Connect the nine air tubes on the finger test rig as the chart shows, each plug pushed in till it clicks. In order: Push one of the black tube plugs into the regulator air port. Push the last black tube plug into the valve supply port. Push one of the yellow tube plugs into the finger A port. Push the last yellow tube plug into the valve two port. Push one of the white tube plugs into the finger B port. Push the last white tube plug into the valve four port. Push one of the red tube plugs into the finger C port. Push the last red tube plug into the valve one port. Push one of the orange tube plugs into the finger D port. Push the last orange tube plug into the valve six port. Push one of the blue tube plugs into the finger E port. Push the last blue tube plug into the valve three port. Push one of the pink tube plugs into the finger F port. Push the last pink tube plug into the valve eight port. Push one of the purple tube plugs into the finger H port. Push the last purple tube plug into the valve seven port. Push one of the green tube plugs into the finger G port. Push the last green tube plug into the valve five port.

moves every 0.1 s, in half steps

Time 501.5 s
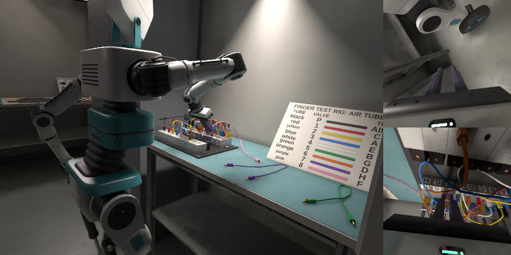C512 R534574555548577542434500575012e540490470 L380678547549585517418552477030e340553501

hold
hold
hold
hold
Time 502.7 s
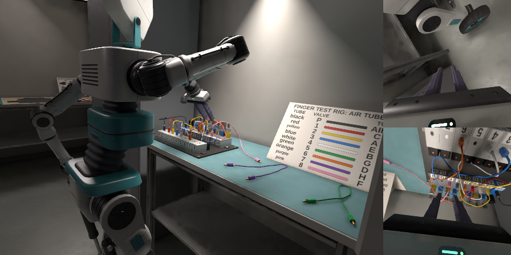C512 R529551548548577543430504572045e540475463 L380678547549585517418552477030e340553501

R523472475482474486500
R530494476482474484500
R531502476482474484500
R533502474480472484500
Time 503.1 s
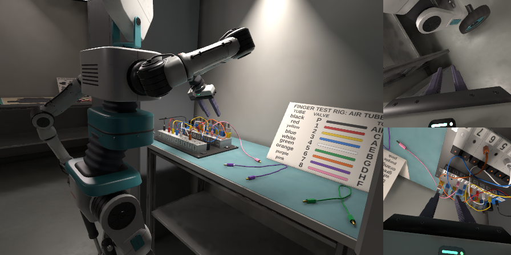C512 R535548543548577542419521555050e542471455 L380678547549585517418552477030e340553501

R533504472478472486500
R533504472478474486500e504488467
R535504470478476486500e503488470
R537502468475476491500e504492467
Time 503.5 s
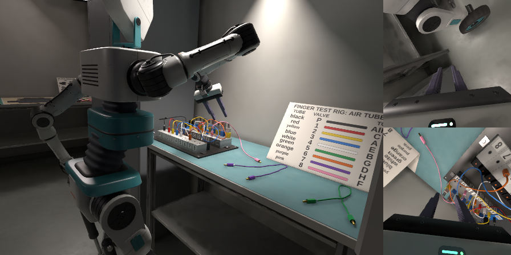C512 R543549536548578540413537532050e543469447 L380678547549585517418552477030e340553501

R538504465473476495500e506494467
R540506463471478497500
R538506463470480499500
R538506463468482504500
